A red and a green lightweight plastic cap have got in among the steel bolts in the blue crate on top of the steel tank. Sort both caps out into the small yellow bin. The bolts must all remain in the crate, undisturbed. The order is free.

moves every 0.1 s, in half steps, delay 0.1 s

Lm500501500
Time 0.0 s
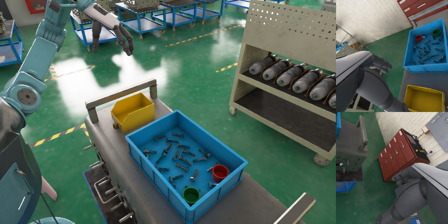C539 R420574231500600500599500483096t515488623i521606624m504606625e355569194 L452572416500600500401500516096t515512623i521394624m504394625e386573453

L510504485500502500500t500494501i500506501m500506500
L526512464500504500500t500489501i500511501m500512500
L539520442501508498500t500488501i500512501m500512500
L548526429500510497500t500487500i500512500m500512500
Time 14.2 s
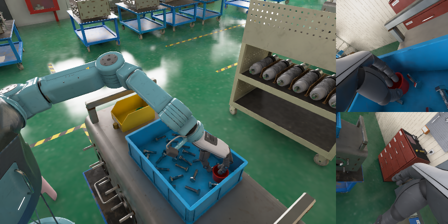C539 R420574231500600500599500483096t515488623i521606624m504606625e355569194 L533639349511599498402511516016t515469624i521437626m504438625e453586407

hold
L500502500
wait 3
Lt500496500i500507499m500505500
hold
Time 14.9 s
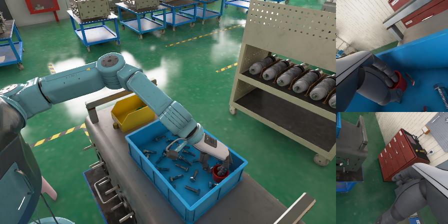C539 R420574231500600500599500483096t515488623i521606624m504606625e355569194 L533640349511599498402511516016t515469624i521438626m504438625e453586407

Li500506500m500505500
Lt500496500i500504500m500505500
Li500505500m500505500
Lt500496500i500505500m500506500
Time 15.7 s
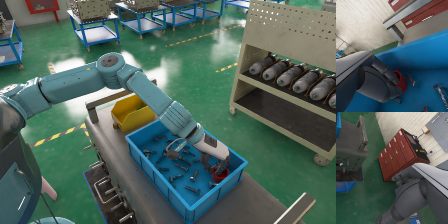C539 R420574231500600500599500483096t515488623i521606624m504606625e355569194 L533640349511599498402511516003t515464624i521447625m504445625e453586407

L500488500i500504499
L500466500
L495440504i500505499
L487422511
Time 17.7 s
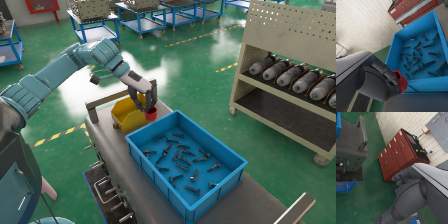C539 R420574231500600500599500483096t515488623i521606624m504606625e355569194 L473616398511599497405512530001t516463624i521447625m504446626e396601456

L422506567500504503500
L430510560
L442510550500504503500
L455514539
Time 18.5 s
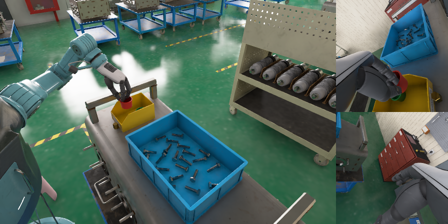C539 R420574231500600500599500483096t515488623i521606624m504606625e354569194 L452619416510599496406511533001t515463624i521447625m504446626e376617455

hold
L502518501
L502538501e474512496
L500554500
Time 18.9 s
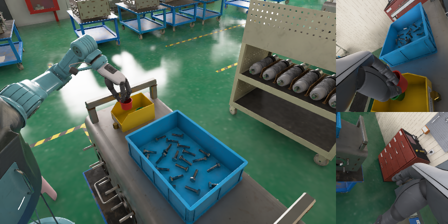C539 R420574231500600500599500483096t515488623i521606624m504606625e355569194 L452623416510599496406510533001t515463624i521447625m504446626e374618454

L500556500
L500554500
L497550500
L500542500
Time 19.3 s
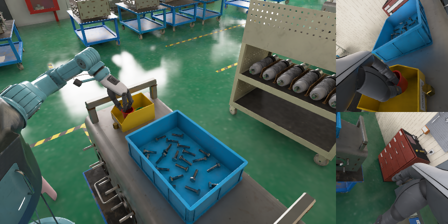C539 R420573231500600500599500483096t515488623i521606624m504606625e355569194 L452634416509599496406510533001t515463624i521447625m504446626e368623452

L500534500
L500524500
L500516500
L500508500
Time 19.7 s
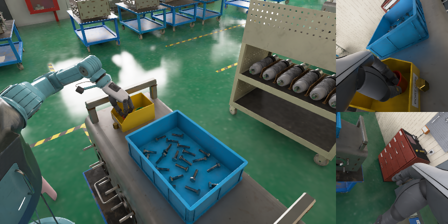C539 R420574231500600500599500483096t515488623i521606624m504606625e355569194 L452640416510599496406510533001t515463624i521447625m504446626e365625451

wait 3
Lt500496499i500502499m500501499
Lt500501500i500501500m500501500
Li500499500m500499500
Lt500502500i500498500m500498500
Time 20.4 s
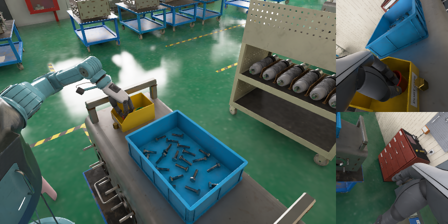C539 R420574231500600500599500483096t515488623i521606624m504606625e355569194 L452640416510599496406510533003t515464624i521447626m504445626e365625451

Lt500502500i500497500m500497500
Lt500503500i500497500m500497500
Lt500504500i500492500m500493500
Lt500502500
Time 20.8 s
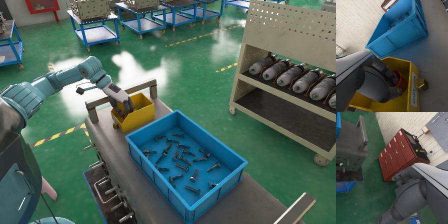C539 R420574231500600500599500483096t515488623i521606624m504606625e355569194 L452640416510599496406510533009t515467624i521444625m504442626e365625451

Li500495500m500496500
Lm500499500
L500490500
L500470500
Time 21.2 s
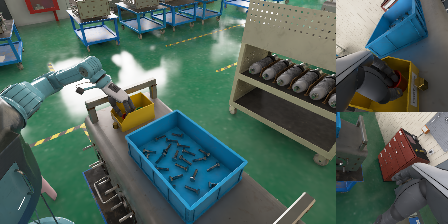C539 R420574231500600500599500483096t515488623i521606624m504606625e355569194 L452640416510599496406510533016t515469624i521438625m504437626e365625451

L500448500
L500430500
L500418500
L500412500
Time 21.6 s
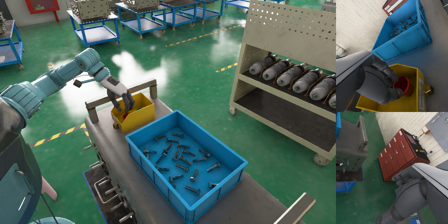C539 R420574231500600500599500483096t515488623i521606624m504606625e355569194 L452628416510599496406510533016t515469624i521438625m504437626e372620454

L500416500e543458516
L500424500
L500438500
L503450500
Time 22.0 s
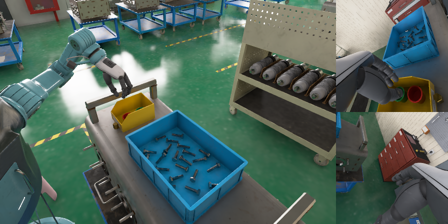C539 R420574231500600500599500483096t515488623i521606624m504606625e355569194 L452611416510599496406510533016t515469624i521438625m504437626e381612456

L503466500
L500484500
hold
hold
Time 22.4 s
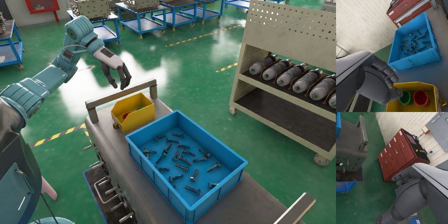C539 R420574231500600500599500483096t515488623i521606624m504606625e355569194 L452605416510599496406510533016t515469624i521438625m504437626e384610457

hold
hold
hold
hold
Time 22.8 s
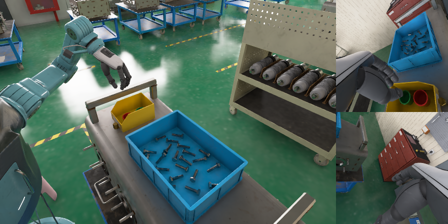C539 R420574231500600500599500483096t515488623i521606624m504606625e355569194 L452605416510599496406510533016t515469624i521438625m504437626e384610457

hold
hold
hold
hold
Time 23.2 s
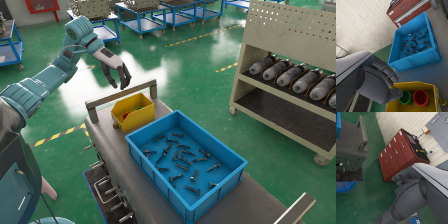C539 R420574231500600500599500483096t515488623i521606624m504606625e355569194 L452605416510599496406510533016t515469624i521438625m504437626e384610457

done
